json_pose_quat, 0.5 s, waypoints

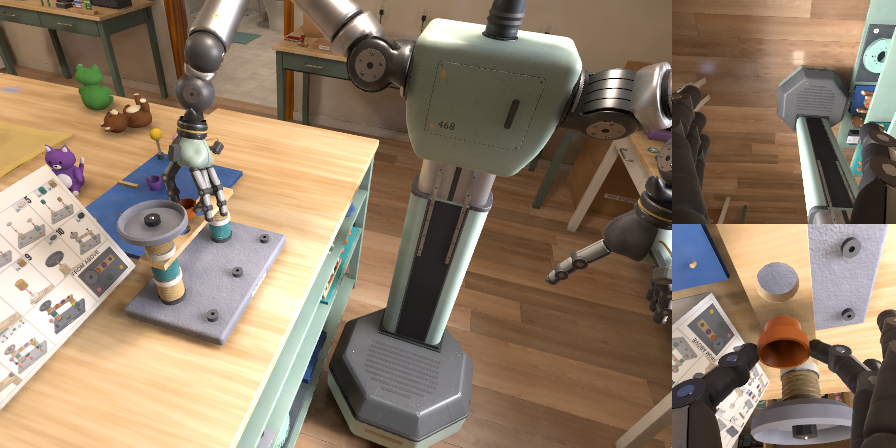R 382 -551 1056, 34 -3 -94, 8 100 0, 39, tips 0 -29 145, 23 81 144, 0 27 147, -23 77 145. L 416 251 1150, 0 0 -100, 0 -100 0, 126, tips 0 76 145, 23 -74 147, 0 -74 147, -23 -74 147. Base. Camera 980 -34 1611, -75 -22 -63, -33 94 7
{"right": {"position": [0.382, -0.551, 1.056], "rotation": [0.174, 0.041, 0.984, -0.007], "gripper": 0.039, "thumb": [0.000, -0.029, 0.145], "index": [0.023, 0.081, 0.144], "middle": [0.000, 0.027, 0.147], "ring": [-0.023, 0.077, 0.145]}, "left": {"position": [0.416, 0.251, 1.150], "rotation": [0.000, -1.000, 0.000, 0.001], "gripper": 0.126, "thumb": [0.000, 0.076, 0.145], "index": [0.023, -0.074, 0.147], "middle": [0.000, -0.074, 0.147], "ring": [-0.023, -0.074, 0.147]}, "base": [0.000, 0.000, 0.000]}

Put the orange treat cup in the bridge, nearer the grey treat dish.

{"right": {"position": [0.396, -0.549, 1.054], "rotation": [0.178, 0.047, 0.983, -0.009], "gripper": 0.025, "thumb": [0.000, -0.020, 0.142], "middle": [0.000, 0.013, 0.143]}, "left": {"position": [0.415, 0.251, 1.151]}, "base": [0.000, 0.000, -0.001]}
